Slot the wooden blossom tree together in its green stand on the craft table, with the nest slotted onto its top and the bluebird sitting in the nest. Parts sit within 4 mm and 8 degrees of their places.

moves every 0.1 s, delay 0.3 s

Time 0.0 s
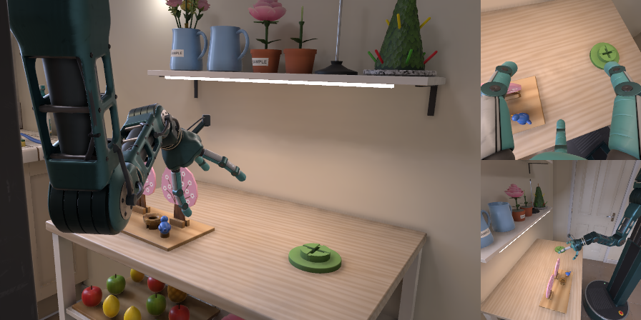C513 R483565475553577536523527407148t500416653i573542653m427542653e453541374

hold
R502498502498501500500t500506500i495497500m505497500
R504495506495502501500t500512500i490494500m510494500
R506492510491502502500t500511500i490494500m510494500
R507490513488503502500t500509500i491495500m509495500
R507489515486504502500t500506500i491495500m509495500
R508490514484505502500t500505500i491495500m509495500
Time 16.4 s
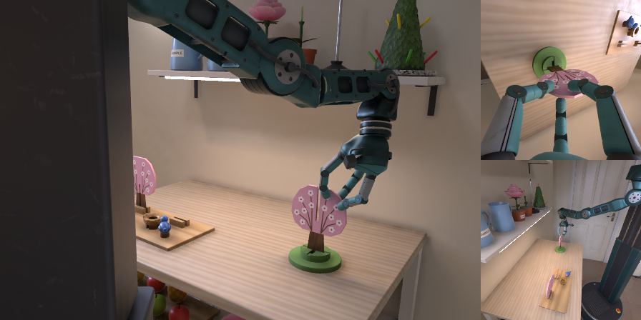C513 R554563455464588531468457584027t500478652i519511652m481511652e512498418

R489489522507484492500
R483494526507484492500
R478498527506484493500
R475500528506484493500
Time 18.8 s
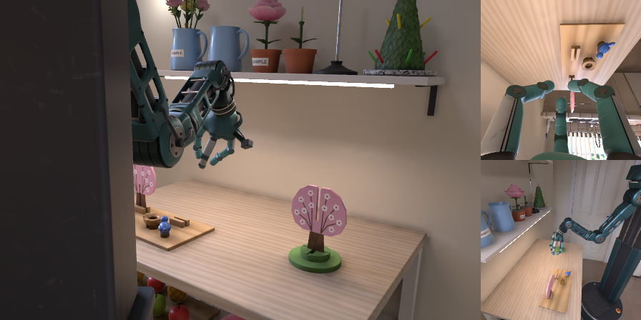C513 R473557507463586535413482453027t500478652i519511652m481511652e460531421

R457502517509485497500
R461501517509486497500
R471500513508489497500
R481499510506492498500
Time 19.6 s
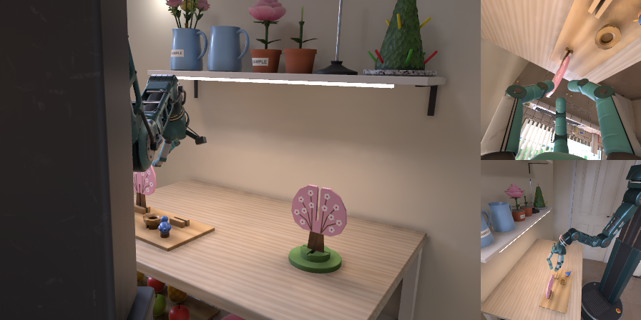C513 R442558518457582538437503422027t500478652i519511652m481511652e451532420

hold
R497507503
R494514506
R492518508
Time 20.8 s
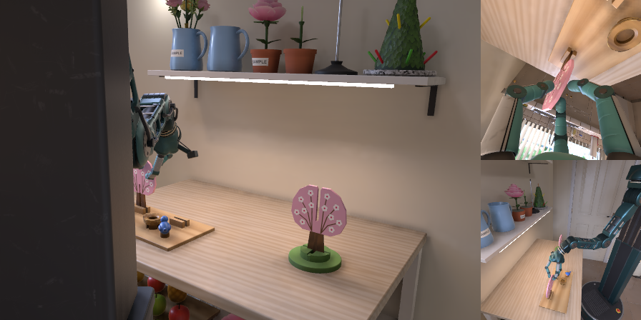C513 R436569523457582538438504422027t500478652i519511652m481511652e449531422

Rt500502500i498499500m502499500
Rt500505500i496498500m504498500
hold
Rt500505500i496498500m504498500
Rt500505500i496498500m504498500
Rt500505500i496498500m504498500
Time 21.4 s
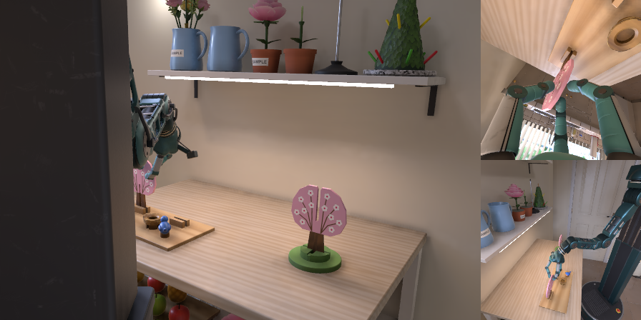C513 R436569523457582538437504422024t500480652i518510652m482510652e449532422

Rt500505500i496498500m504498500
Rt500499500i496498500m504497500
Rt500499500i500500499m505497500
Ri501500500m505497500
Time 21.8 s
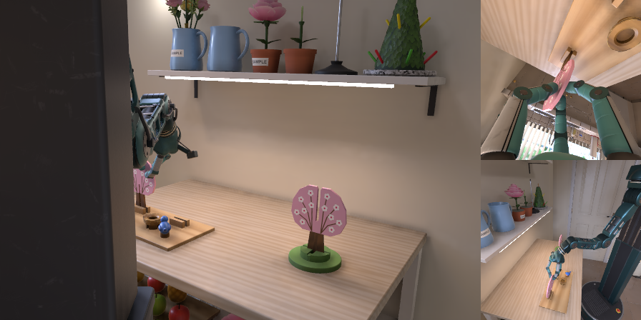C513 R436569523457582538437504422013t500486652i514508652m486508652e449532422

Rt500508497i493496496m507496496
Rt500520489i478487486m520488485
Rt500530480i467481472m531482471
Rt500533477i469482472m532481469
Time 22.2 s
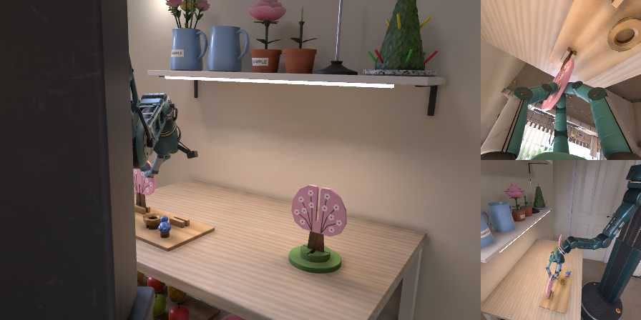C513 R436569523457582538437504422010t500485653i512507652m490506653e449532422

R500498500i471483474m530482472
R500489500t500532478m531482470
R502479500i470482471
R508472495500503500500
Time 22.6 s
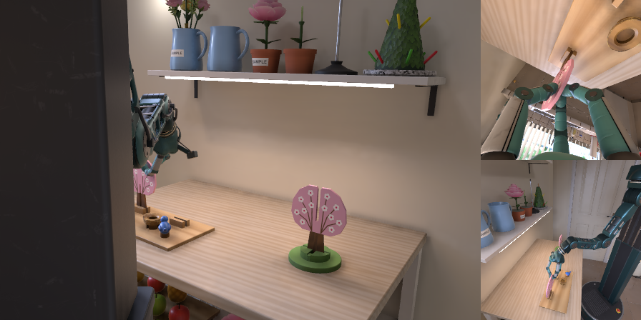C513 R436569523457582538438504422001t500487653i506503649m494503650e449532422

R516469488500508500500
R527470479500512500500
R535473473500514500500
R539477470500516500500
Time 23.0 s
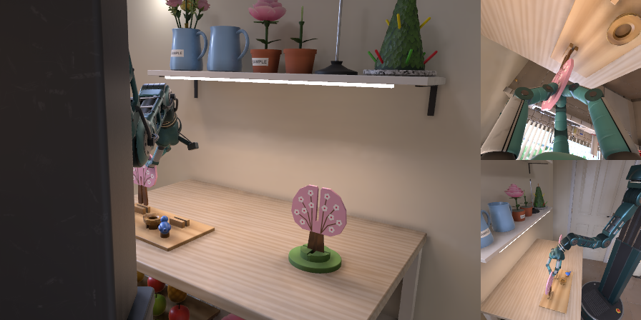C513 R438561523458582539436504423001t500487652i506503649m495503650e449531422

R541479470499518500500
R540481471499519500500
R538482472500519500500
R537484472500519500500
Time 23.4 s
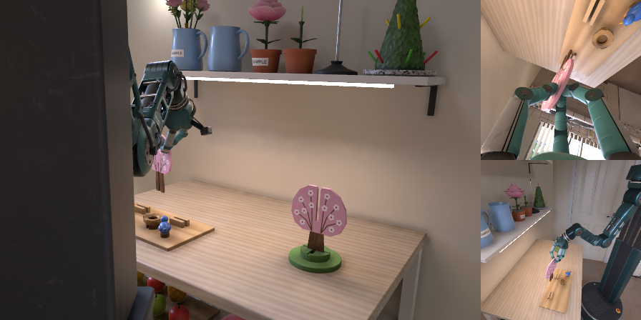C513 R452549513466581547422504438001t500487652i506503649m495503650e452534416

R537485473499519500500
R536485474499519500500
R535485474499519500500
R535486474500519500500
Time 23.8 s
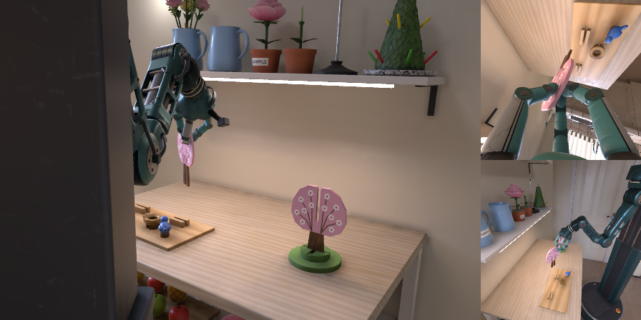C513 R469541501481581555408504462001t500487652i506503649m495503650e454536412

R535486475500519500500
R535486475499519500500
R535486475499519499500
R536487474499519499500
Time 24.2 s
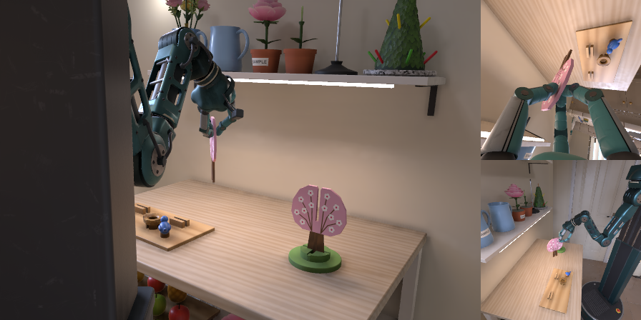C513 R485535490496581558401503489001t500487652i506503649m495503650e457536411

R536487473500519500500
R538486472500519500500
R540487471499519500500
R542487470499518500500
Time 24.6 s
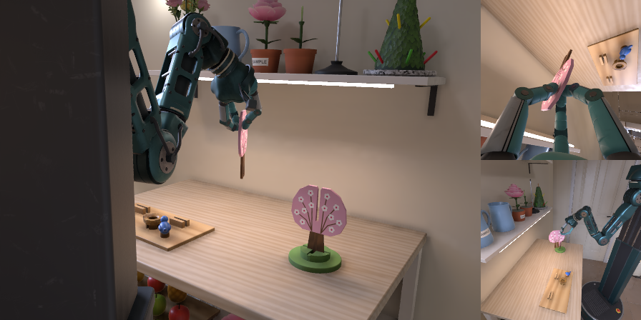C513 R501529480513582556402504517001t500487652i506503649m495503650e461535413

R542489470500517500500
R542492470500516499500
R539496472499514499500
R527504479499510500500
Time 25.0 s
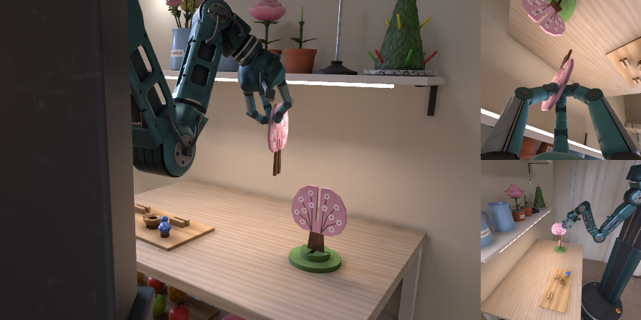C513 R519524468527582550410503543001t500487652i506503649m495503650e469532415

R515511489500506500500
R506509496500503499500
hold
hold
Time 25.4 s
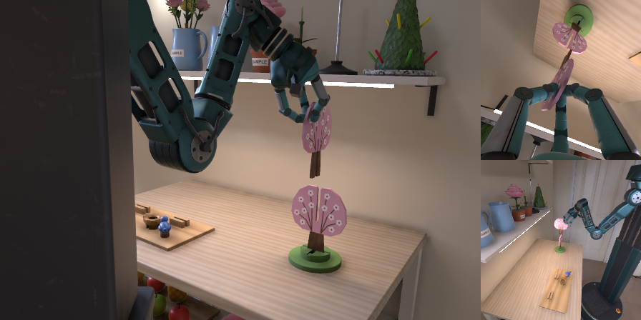C513 R536522457536582544420503560001t500487652i506503649m495503650e477530414

hold
hold
R500504499502499500500
R500509498503498500500
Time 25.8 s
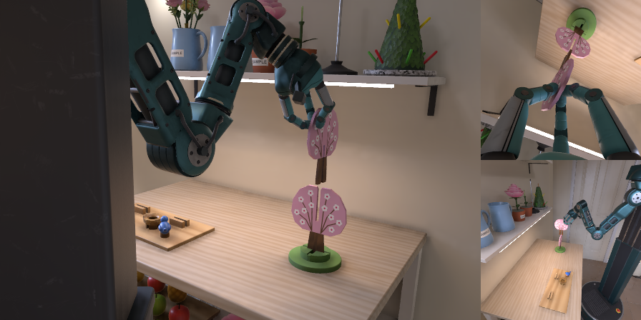C513 R537525456538582543422504563001t500487652i506503649m495503650e476531412

R499515498502498501500
R499519499
R500525499
R501530500
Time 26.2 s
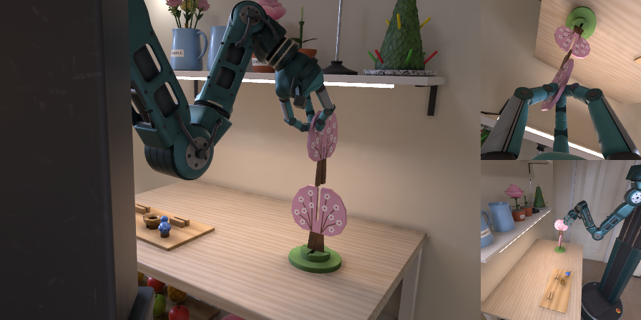C513 R537526456538581545421502562001t500487652i506503649m495503650e475532410

R500532500
R500530499
R499527499
R500526500
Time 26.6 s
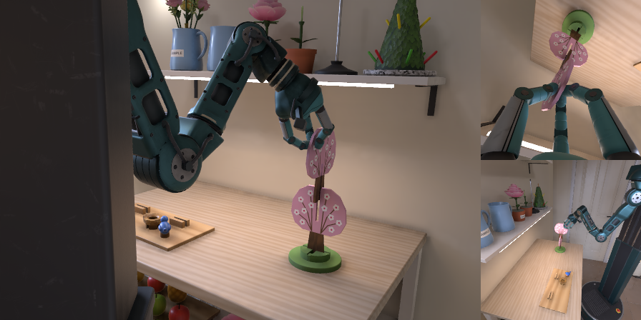C513 R537537455536581546421501561001t500487652i506503649m495503650e470536404

R500527501
R500529500
R499529499
R499527499
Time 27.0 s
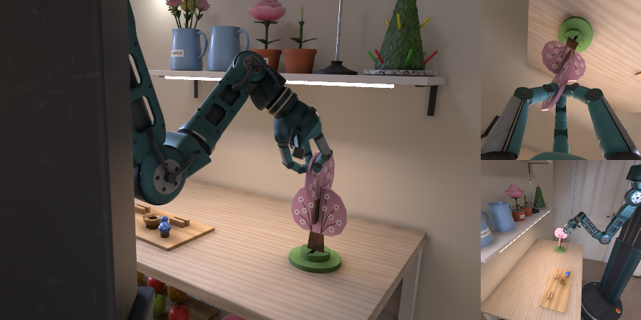C513 R537549455536581546421501561001t500487652i506503649m495503650e465539399

R499522500
R500516500
R500513500
R500512500
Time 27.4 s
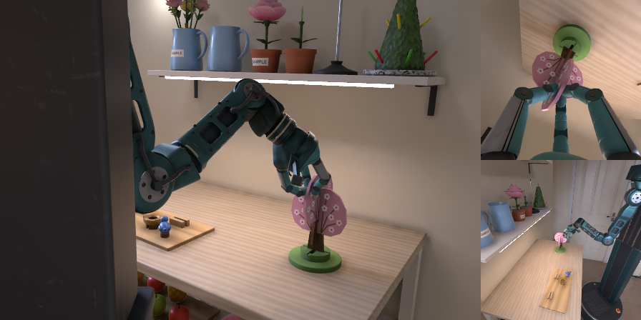C513 R537563455536581546421501561001t500487652i506503649m495503650e461541394

R500507500
hold
hold
hold
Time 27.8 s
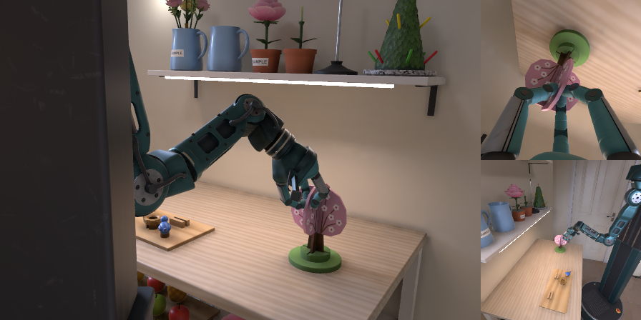C513 R537568455536581546421501561000t500487652i506503649m495503650e460541393

Rt500517491i483490488m517490487
Rt500501500i499500500m501500500
Rt500499500i501500500m499500500
Rt500499500i501501500m499501500
Rt500499499i501501499m499501499
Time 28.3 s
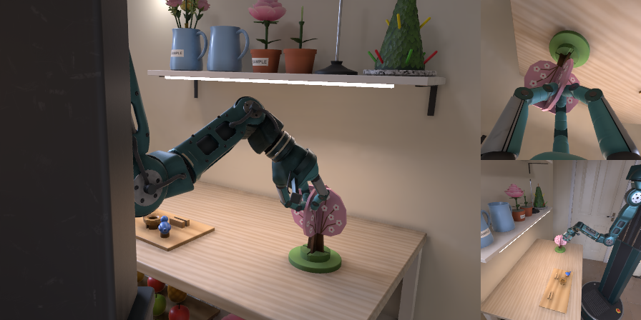C513 R537568455537581546421502561001t500487653i506503649m494503650e460541393

Rt500498499i502501499m498501499
Rt500497499i503502500m497502500
Rt500497499i503502500m497502500
Rt500499500i503502501m496502501
Ri504502502m496502501
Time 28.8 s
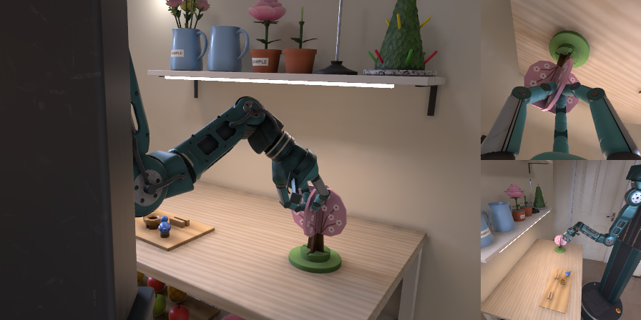C513 R537568455537581546421502561007t500483653i508505649m492505650e460541393

Ri504502502m496502501
Rt500501500i504502502m497502501
hold
Ri502501501m498501501
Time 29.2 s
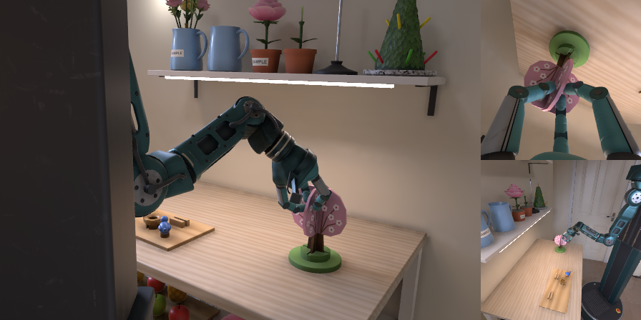C513 R537568455537581546421501561015t500481652i512507650m488507651e460541393

hold
R498495497t500494500i506503501m494504501
R494487493t500488500i510506500m490506500
R489480489t500484500i514508500m486508500
R483476487500498500500t500485500i514508500m486508500
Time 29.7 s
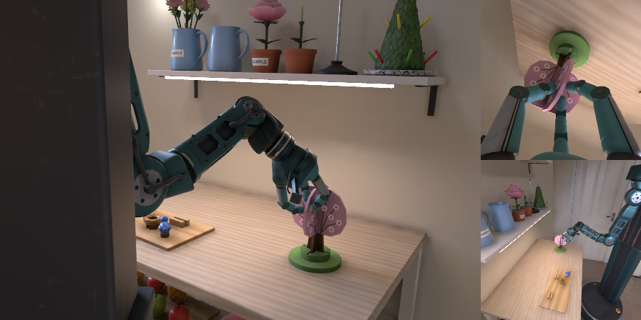C513 R537568455537581546421501561019t500482652i515509652m484509652e460541393

R473479491498495499500t500490500
R460488500497492499500
R452498509496490499500
R450504515495488499500
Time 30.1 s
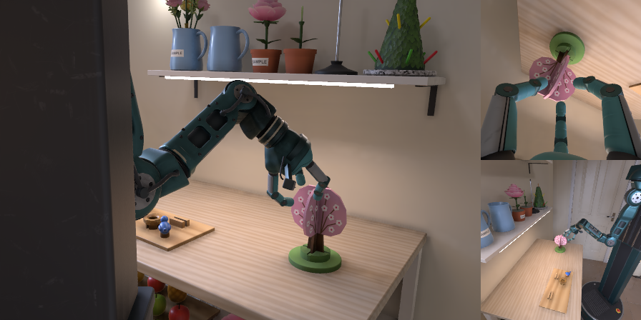C513 R530559450536581546419503558056t500463652i531518652m469518652e456542389

R451508520495486499500
R453510522495485499500
R454511524494484500500
R454512526494483500500
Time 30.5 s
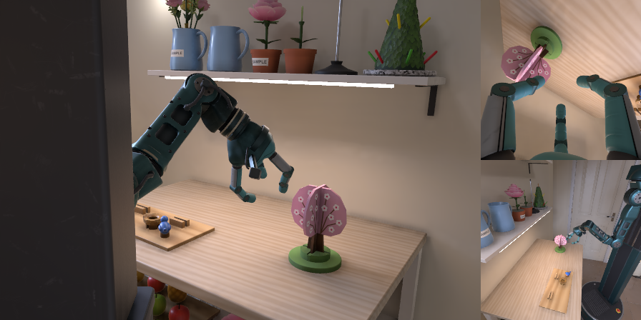C513 R511559454531583546411508546060t500461653i533519653m467519652e451543384

R456513528494483499500
R457514529494483499500
R458515529494483499500
R459515530495483499500
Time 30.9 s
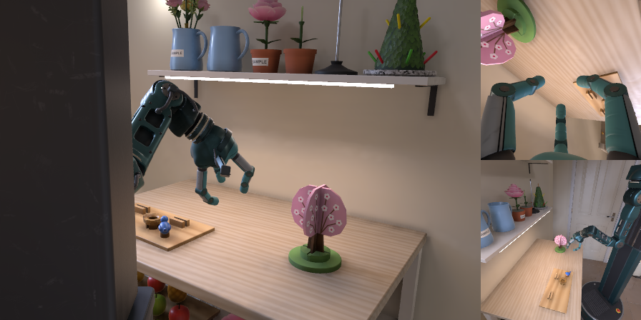C513 R490564464522587545403512523060t500461653i533519653m467519652e449543383

R459516531495484499500
R460517531495484499500
R461518532495485500500
R462519533495486500500
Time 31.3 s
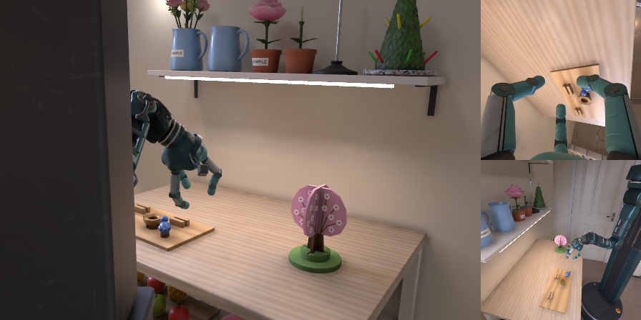C513 R472570476514590541401516497060t500461653i533519653m467519652e448542388

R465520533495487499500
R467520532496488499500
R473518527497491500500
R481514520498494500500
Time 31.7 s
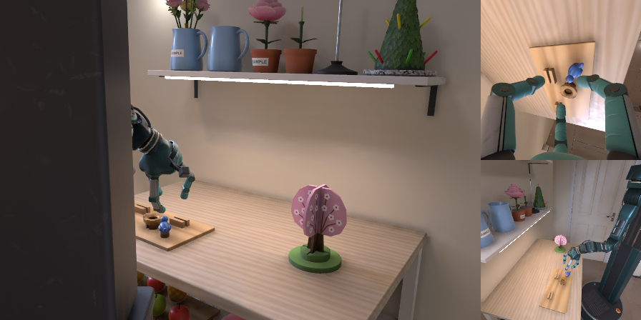C513 R454579489507593536405517475060t500461653i533519653m467519652e445541398

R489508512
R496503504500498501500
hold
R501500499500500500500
